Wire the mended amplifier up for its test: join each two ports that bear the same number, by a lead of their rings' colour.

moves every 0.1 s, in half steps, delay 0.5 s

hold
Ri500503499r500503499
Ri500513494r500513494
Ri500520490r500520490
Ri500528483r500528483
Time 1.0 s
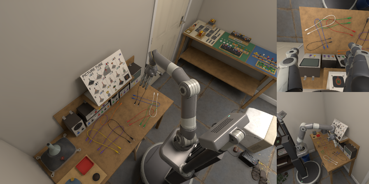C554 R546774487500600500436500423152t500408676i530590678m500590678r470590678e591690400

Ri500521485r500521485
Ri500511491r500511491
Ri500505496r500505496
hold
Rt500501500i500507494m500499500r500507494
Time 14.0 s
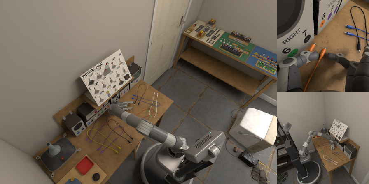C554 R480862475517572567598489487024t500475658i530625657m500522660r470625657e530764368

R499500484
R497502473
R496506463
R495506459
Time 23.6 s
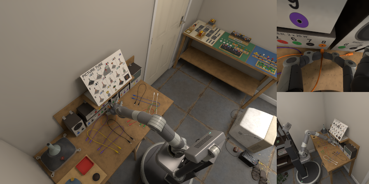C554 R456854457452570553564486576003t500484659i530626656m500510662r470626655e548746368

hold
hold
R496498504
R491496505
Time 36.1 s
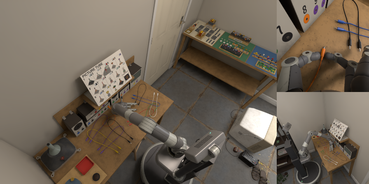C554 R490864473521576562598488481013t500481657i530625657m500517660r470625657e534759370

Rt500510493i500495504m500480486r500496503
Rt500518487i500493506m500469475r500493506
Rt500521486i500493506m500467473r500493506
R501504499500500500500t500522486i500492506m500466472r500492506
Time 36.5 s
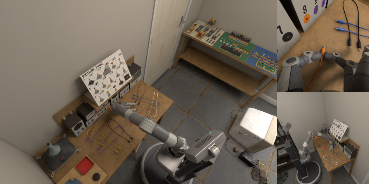C554 R490864473521576562598488481005t500483658i530625657m500512661r470625657e534759370

Ri500492506m500465472r500492506
Rt500522485i500492506r500492506
Ri500492505m500465471r500492506
Ri500492505
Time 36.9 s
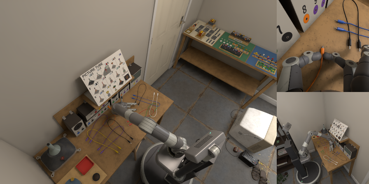C554 R491864473521576562597488481004t500483657i530620661m500511660r470622660e534759370

Ri500515488r500510491
Rr500515485
Ri500517486r500515486
Ri500508493r500506494
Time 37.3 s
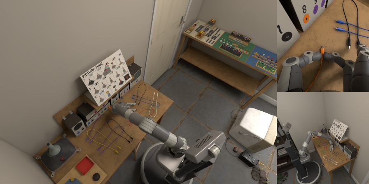C554 R491863473522576561597487481004t500484658i530611668m500511661r470619662e534759370

Rr500499502
Rr500496504
Rr500495505
hold
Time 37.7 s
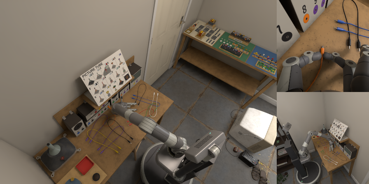C554 R491864473521576562597488481004t500484658i530621660m500511661r470629653e534759370

hold
hold
R500494500
R501480501500498500500
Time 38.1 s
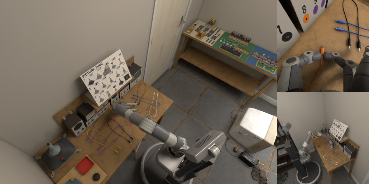C554 R491864473521576562598488481004t500484658i530627655m500511661r470627655e534759370

R501456507500488497500
R502442511500476494500
R503450519499464493500
R503468524499454490500
R504478529502450487500
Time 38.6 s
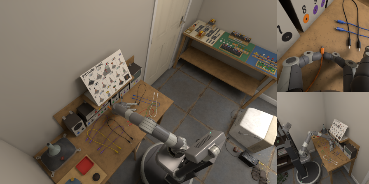C554 R491863473521576562598488481004t500484658i530627655m500511661r470624658e535759370

R504484529503450489500
R503490527503450489500
R506494527505452487500
R506498527508452488500
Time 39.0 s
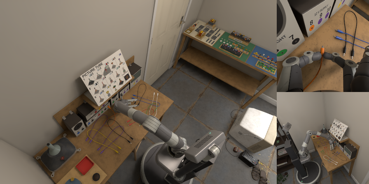C554 R491853475513575564599484498004t500484658i530627655m500511661r470624658e542751370

R505504526507452490500
R503516527507454493500
R499522528506460495500
R496522525504474496500
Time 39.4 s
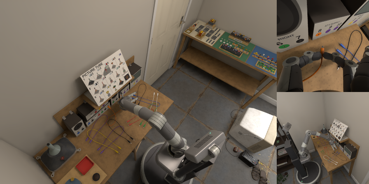C554 R491850481497574567592476531004t500484658i530627655m500511661r470624658e550745373

R493518520
R495510510500496500500
hold
hold
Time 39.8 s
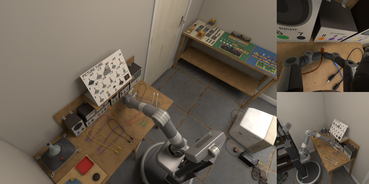C554 R491851487476571566569465563004t500484658i530627655m500511661r470624658e555743378

R499500499
hold
hold
hold
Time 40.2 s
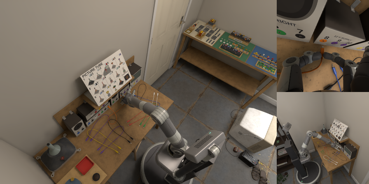C554 R490855491469571564560462570004t500484658i530626655m500511661r470624658e555745382

R496500504
R491500508500498500500
R490500509499496499500
R490500509499496499500
R490498509
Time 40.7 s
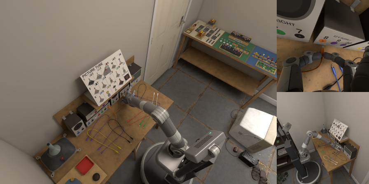C554 R490854492469571564560463571004t500484658i530627655m500511661r470624658e555745383

R490500507
R493500507
R494500505
hold
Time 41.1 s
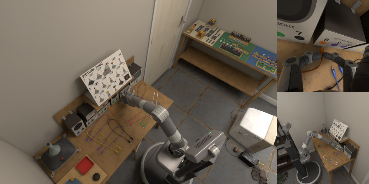C554 R489855493469571563559462571004t500484658i530626655m500511661r470624658e556745385

hold
R494500503
R491500505
R491498505
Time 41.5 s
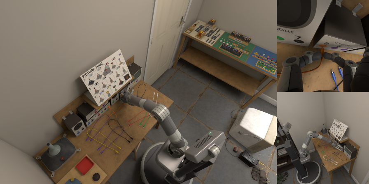C554 R487854494468571563558463572004t500484658i530627655m500511661r470624658e556746388

R490498504
hold
hold
R490498504500498500500
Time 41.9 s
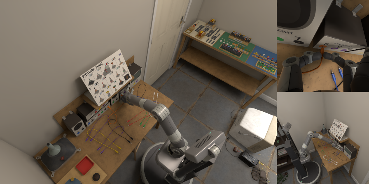C554 R486854495468571563558463572004t500484658i530627655m500511661r470624658e556746389

hold
hold
hold
R488500505
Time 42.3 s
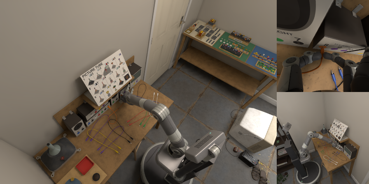C554 R486854495469571563559463572004t500484658i530627655m500511661r470624658e556746389

hold
R488498505
R490498504
hold
hold
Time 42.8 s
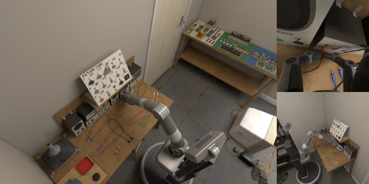C554 R486854495469572562558462572004t500484658i530627655m500511661r470624658e557746390

hold
R494500500t500512493m500480487r500501499
R496500501t500501500m500499500r500501500
R497500500t500498500m500501500
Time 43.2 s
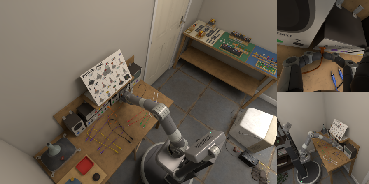C554 R485854496469572562558462572004t500484658i530627655m500511661r470624658e557747390

R500500500t500497500m500503500r500501499
R505496493t500495500m500504500
R509488486t500492500m500510500r500499501
R515476475t500494500i500499501m500509499r500500501e525480480
R521468464t500497500e534472472
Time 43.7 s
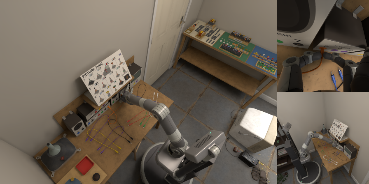C554 R485854496468571562558462572004t500483658i530627655m500511661r470623659e557747390

R524462461i500499501r500501499e537468469
R523464463i500499501e537472472
R517476471e529480479
R511486482r500503497e519488488
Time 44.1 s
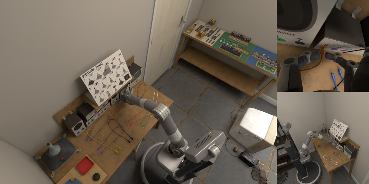C554 R486852494468571562558463572016t500478658i530627655m500517661r470624658e558745389

R505494493e509494495
Re503500500
hold
hold
